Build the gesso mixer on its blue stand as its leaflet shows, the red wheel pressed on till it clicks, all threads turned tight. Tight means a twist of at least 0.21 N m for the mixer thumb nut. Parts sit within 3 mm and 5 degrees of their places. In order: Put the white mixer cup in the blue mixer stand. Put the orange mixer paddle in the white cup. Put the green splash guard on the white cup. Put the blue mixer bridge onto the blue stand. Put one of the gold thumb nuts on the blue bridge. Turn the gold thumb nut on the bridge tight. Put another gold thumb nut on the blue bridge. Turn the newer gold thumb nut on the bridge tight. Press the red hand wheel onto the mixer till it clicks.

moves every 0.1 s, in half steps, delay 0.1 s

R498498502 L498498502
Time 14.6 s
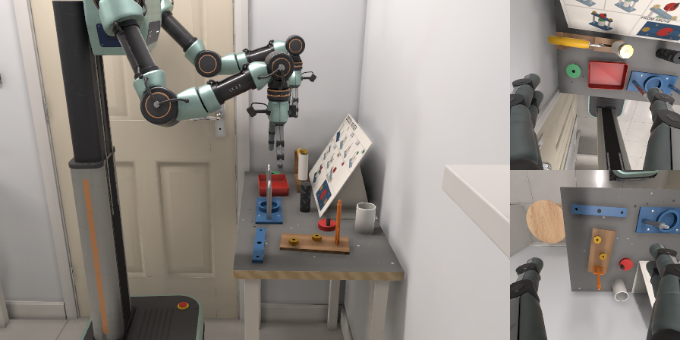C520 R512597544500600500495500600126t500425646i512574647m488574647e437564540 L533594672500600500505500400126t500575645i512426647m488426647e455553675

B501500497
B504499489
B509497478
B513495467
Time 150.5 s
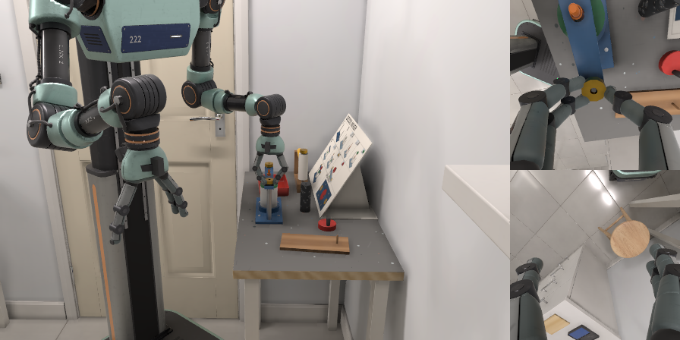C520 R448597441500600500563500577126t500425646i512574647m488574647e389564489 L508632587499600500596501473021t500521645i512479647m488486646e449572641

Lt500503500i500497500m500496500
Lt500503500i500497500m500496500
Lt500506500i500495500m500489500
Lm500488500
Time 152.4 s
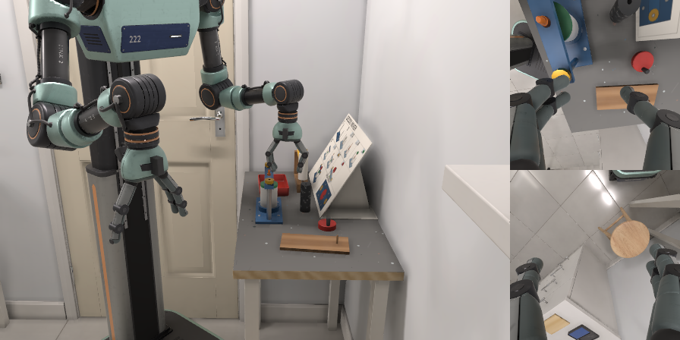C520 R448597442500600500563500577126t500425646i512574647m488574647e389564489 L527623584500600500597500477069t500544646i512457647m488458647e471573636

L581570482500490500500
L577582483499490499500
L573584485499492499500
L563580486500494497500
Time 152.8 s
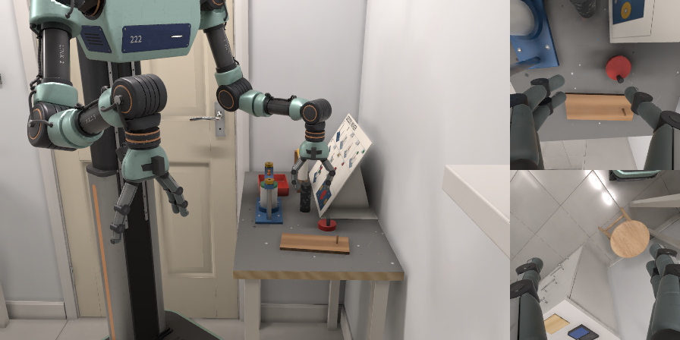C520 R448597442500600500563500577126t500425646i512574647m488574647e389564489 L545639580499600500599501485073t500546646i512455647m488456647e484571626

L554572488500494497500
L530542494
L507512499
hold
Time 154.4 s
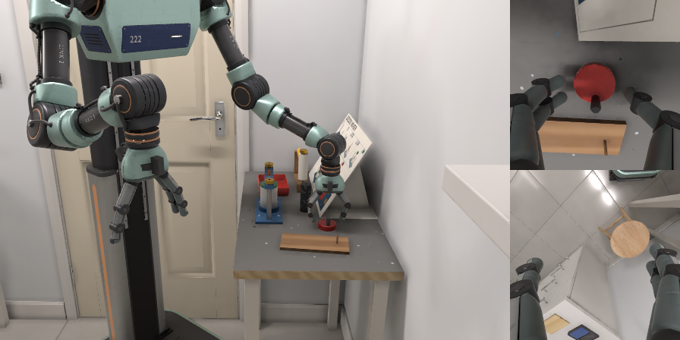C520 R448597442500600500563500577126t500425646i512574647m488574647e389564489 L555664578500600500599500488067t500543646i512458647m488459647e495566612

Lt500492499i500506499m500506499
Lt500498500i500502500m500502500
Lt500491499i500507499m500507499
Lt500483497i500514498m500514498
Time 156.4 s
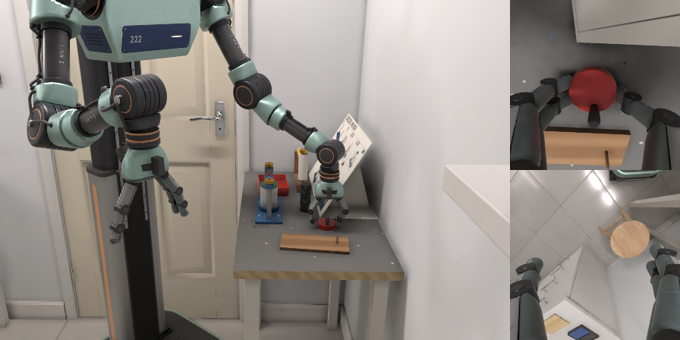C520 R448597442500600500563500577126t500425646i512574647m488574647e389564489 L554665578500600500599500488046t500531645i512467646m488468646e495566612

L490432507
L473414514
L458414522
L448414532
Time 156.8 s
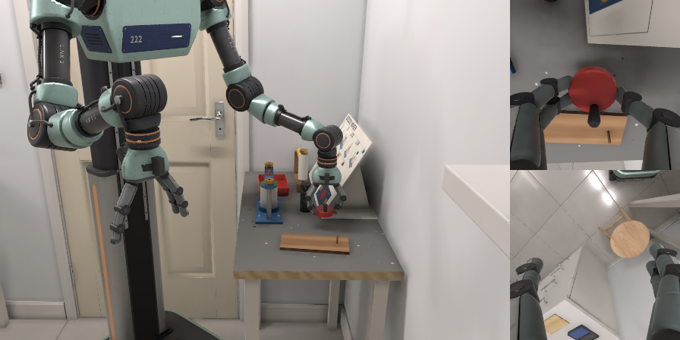C520 R448597442500600500563500577126t500425646i512574647m488574647e389564489 L550650580501600500599499488046t500531645i512467646m488468646e485571624

L443414536500502503500
L439418543
L437422547
L431428550
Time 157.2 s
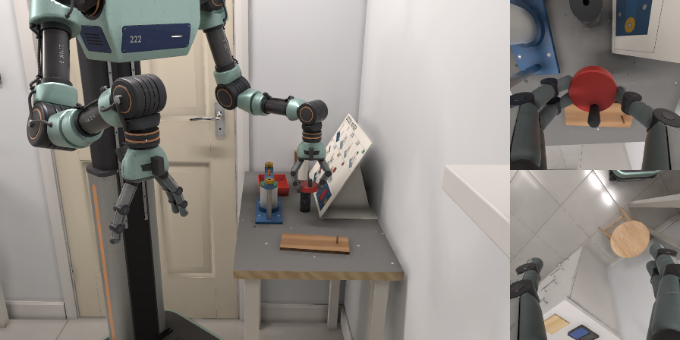C520 R448597442500600500563500577126t500425646i512574647m488574647e389564489 L536631590500600500599500487046t500531645i512467646m488468646e476571640

L426434549
L413452547
L405472541501502501500
L407492529
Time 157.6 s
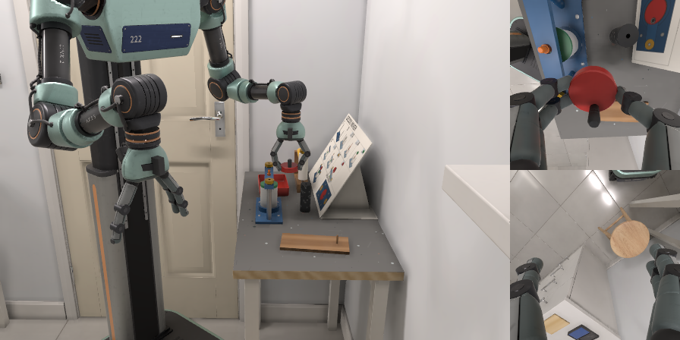C520 R448597442500600500563500577126t500425646i512574647m488574647e389564489 L518622598500600500599500486046t500531645i512467646m488468646e467567657

L413506520
L443510512
L479504503
hold
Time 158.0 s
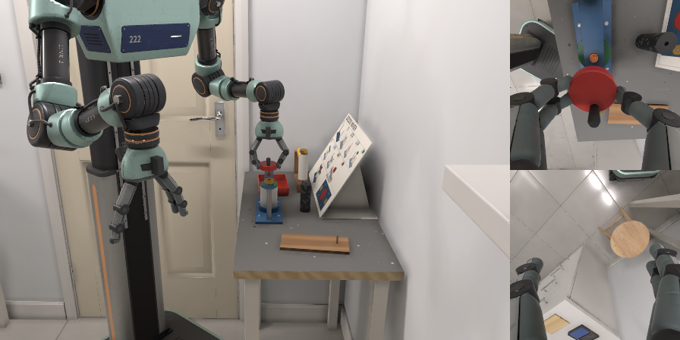C520 R448597442500600500564500577126t500425646i512574647m488574647e389564489 L508624600500600500599500486046t500531645i512467646m488468646e455566659

L501500501
hold
hold
hold
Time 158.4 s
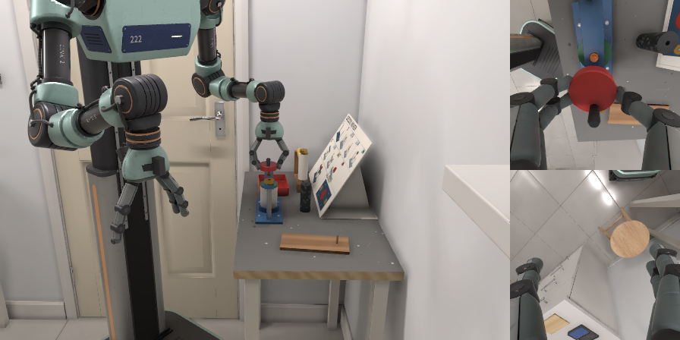C520 R448597442500600500563500577126t500425646i512574647m488574647e389564489 L508624600500600500599501486046t500531645i512467646m488468646e455566659

L496500501
hold
hold
hold
L502502517
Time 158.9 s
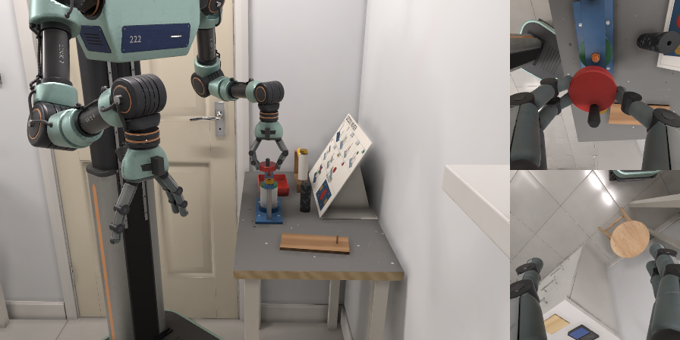C520 R448597442500600500563500577126t500425646i512574647m488574647e389564489 L508624600500600500599501486046t500531645i512467646m488468646e455566659

L504504534
L504506540
L506506533
L505508523
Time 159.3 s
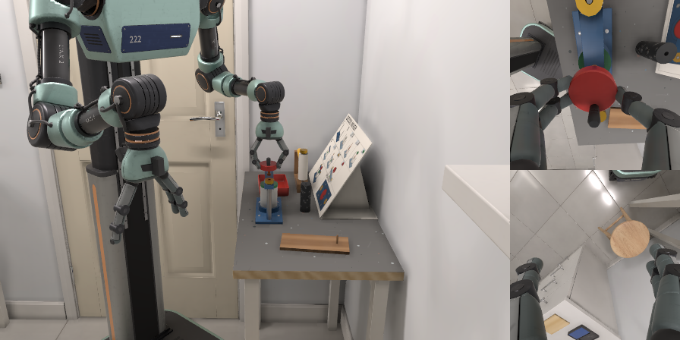C520 R448597442500600500563500577126t500425646i512574647m488574647e389564489 L509626607500600500599500486046t500531645i512467646m488468646e460560669

L501510513
L498512504
L499514501
L499516501
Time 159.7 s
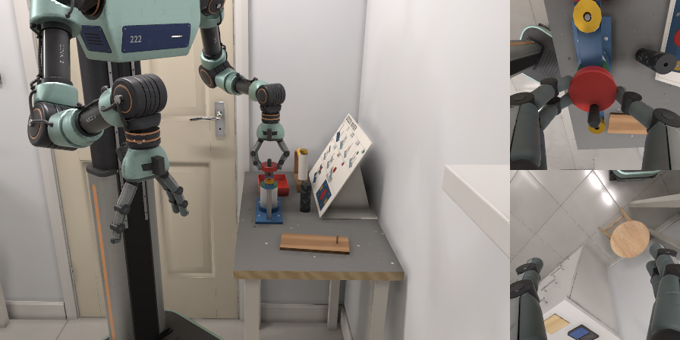C520 R448597442500600500563500577126t500425646i512574647m488574647e389564489 L509628608499600500599501486046t500531645i512467646m488468646e460559669

L499516501
L499510501
hold
hold
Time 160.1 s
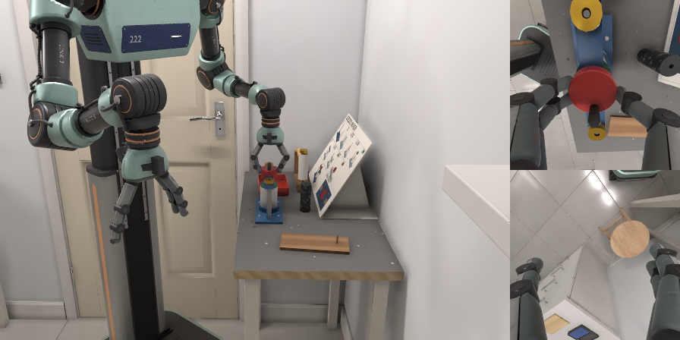C520 R448597442500600500563500577126t500425646i512574647m488574647e389564489 L509631608499600500599501486046t500531645i512467646m488468646e459560668

L499510501
L500516503
L498520504
L498524504
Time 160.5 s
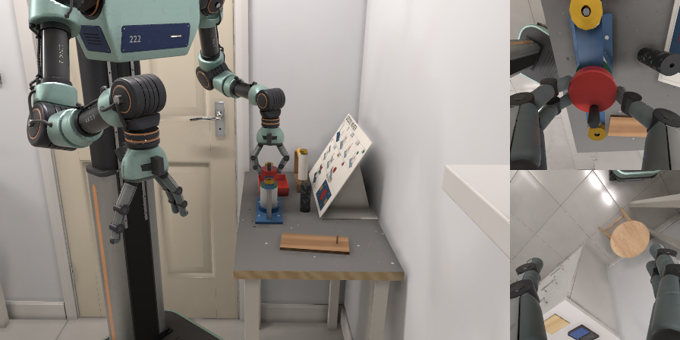C520 R448597442500600500563500577126t500425646i512574647m488574647e390564489 L509631608500600500599500486046t500530644i512467646m488468646e459561667

L500524506500500500500
L500522506
L500512506
L500502506
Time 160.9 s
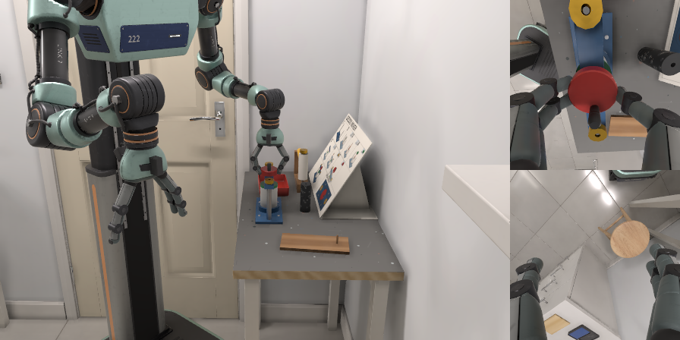C520 R447597442500600500563500577126t500425646i512574647m488574647e390564489 L509631608500600500599500485045t500531644i512467646m488469645e459561668

L500502506
hold
L498502504
hold
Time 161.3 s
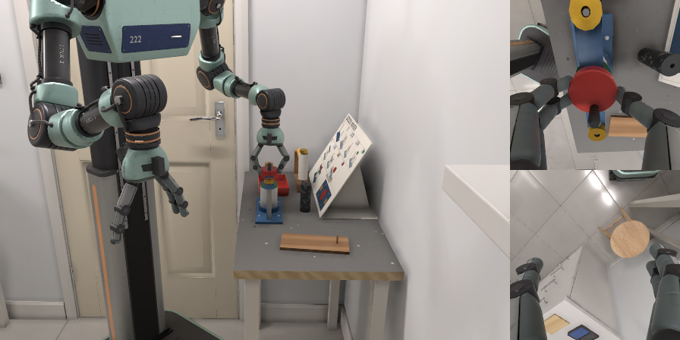C520 R448597442500600500563500577126t500425646i512574647m488574647e390564489 L509631608499600500599501486045t500531644i512467646m488468646e459560668

Lt500479494i500518497m500517497
Lt500493498i500506499m500506499
Lt500501500i500499500m500499500
Lt500502500i500498500m500498500
Lt500503500i500497500m500497500
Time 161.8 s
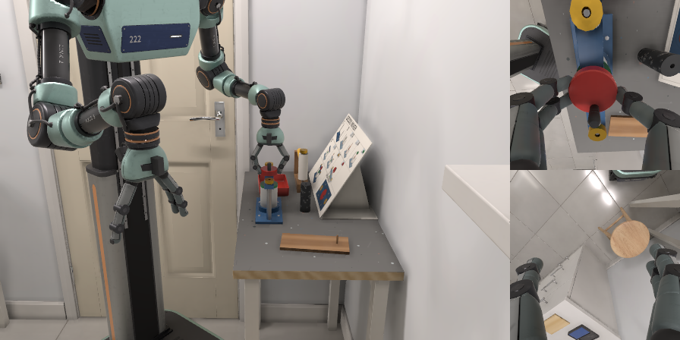C520 R448597442500600500563500577126t500425646i512574647m488574647e389564489 L509631608499600500599501486049t500532644i512466646m488467646e459560668

Lt500504500i500496500m500496500
Lt500512500i500490500m500489500
Lt500511501i500492501m500491501
Lt500508501
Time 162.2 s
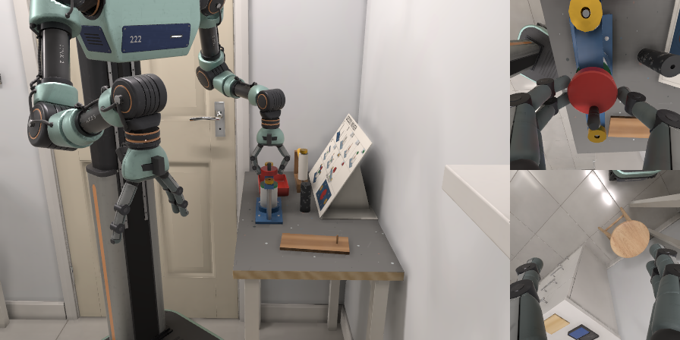C520 R448597442500600500563500577126t500425646i512574647m488574647e389564489 L509632608500600500599500486063t500540645i512459646m488460646e459560668

hold
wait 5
L500498500
hold
hold
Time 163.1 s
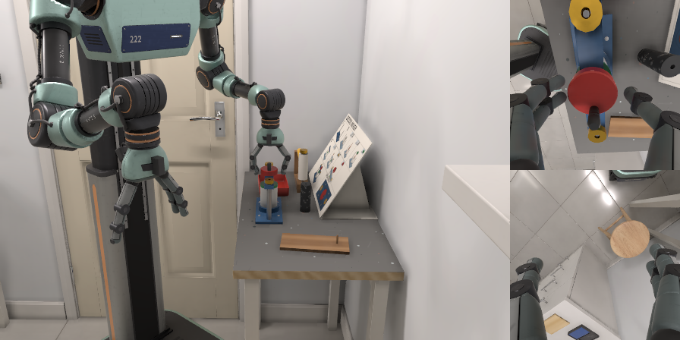C520 R448597442500600500563500577126t500425646i512574647m488574647e389564489 L509632608500600500599500486072t500545645i512456647m488456647e459560668

hold
L499468501
L499436499
L501418483
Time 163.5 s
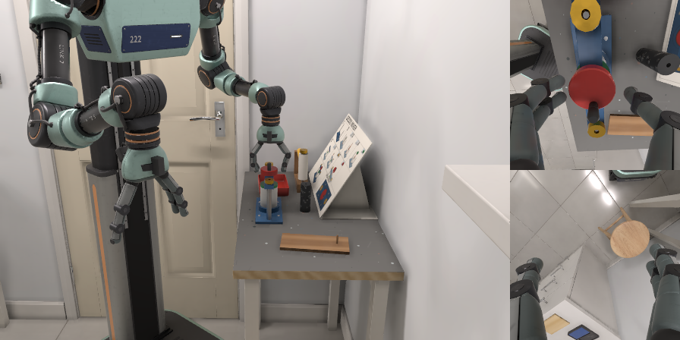C520 R448597442500600500563500577126t500425646i512574647m488574647e389564489 L509625608500600500599500486072t500545645i512456647m488456647e462558671

L504420463t500504500i500496500m500496500
L507438437t500513500i500488500m500487500
L506458413t500514500i500487500m500486500
L507478401
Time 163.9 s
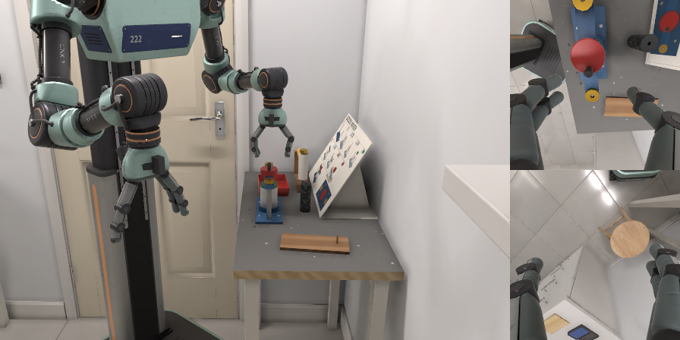C520 R448597442500600500563500577126t500425646i512574647m488574647e390564489 L511612596500600500599500486091t500555646i512447647m488446647e461567656

L507486398
L508494408
L506496424
L503498456
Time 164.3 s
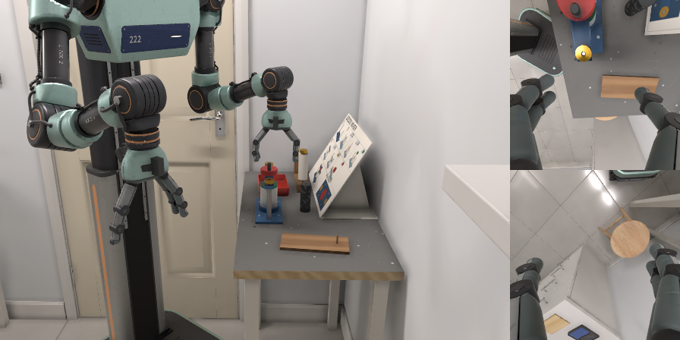C520 R448597441500600500563500577126t500425646i512574647m488574647e389564489 L513611576499600500599501486100t500559645i512443647m488442647e455575624

hold
hold
hold
L500498503
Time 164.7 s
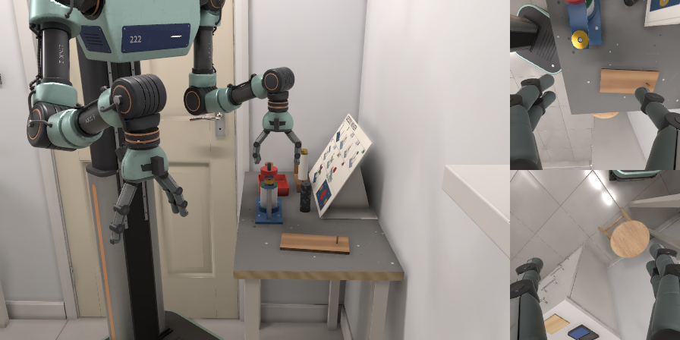C520 R448597442500600500563500577126t500425646i512574647m488574647e389564489 L513611574500600500599500486100t500559645i512443647m488442647e454575621

hold
hold
hold
hold
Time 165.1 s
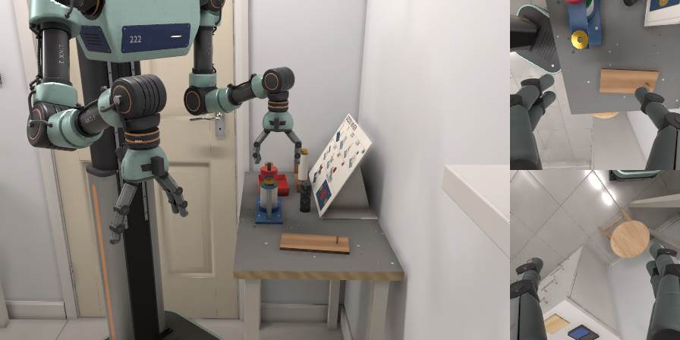C520 R448597441500600500563500577126t500425646i512574647m488574647e389564489 L514610574500600500599500486100t500559645i512443647m488442647e454575621

hold
hold
hold
hold
hold
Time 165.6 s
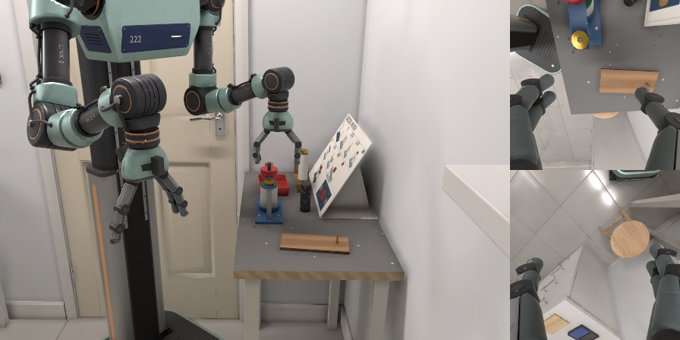C520 R448597442500600500563500577126t500425646i512574647m488574647e389564489 L513610574500600500599500486100t500559645i512443647m488442647e454575621

hold
hold
hold
hold
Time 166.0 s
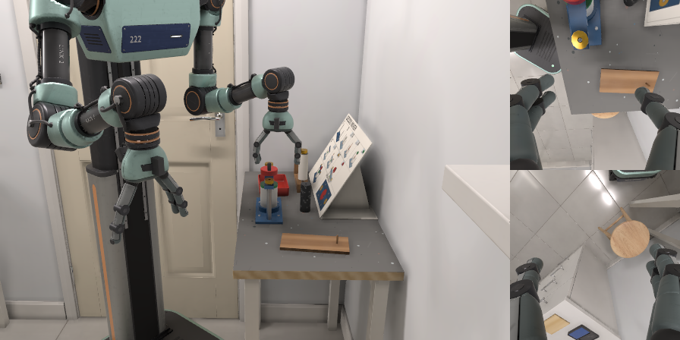C520 R448597442500600500563500577126t500425646i512574647m488574647e389564489 L514610574500600500599500486100t500559645i512443647m488442647e454575621

done
